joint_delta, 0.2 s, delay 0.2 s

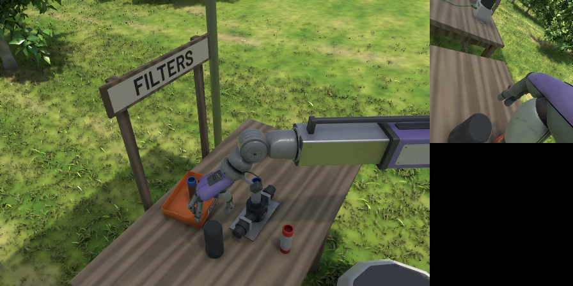R joints -28 92 178 8 -55 -12, 713 391 1030, 1 1 -100, 79 61 1, 67, tips 15 6 122, 24 89 123, 7 89 123, -8 32 79, -18 32 70. Torso joints 703. Base. Camera 444 841 1688, 38 -69 -62, -89 -44 -5

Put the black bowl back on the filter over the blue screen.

R502497504518497465501t500500500i500500500m500500500r500500499l501500500 B500500500
